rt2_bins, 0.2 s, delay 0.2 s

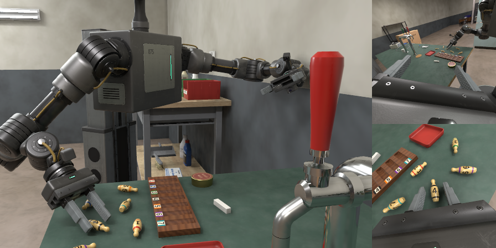R 292 -543 22, 77 -5 -64, -7 -100 0, 45. L 546 103 280, -15 -98 -12, -88 19 -44, 110. Camera 755 -1024 364, -44 88 -20, 89 45 0

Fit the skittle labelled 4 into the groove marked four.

0 128 128 128 127 130 128 221 128 128 128 128 128 128 0
